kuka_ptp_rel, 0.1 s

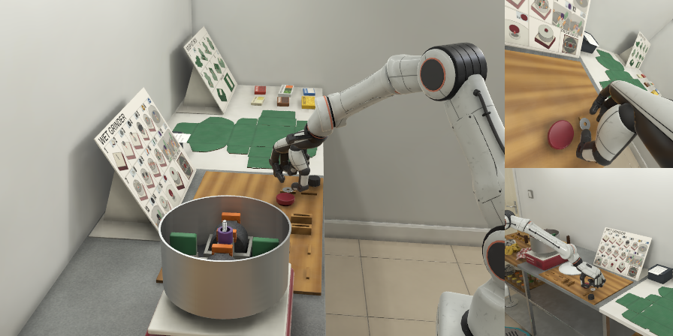R joints 44 34 89 1 24 -16, 609 -479 808, 0 0 -100, 77 -63 0, 24, tips 24 35 155, 24 99 156, 9 62 105, -14 57 94, -31 56 85. Torso joints 398. Base. Camera 264 991 1541, 27 -87 -41, -95 -30 1

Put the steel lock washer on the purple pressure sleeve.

PTP_REL {A1 -0.03, A2 0.37, A3 0.20, A4 0.34, A5 -0.65, A6 0.01}
GRIP(23.9)
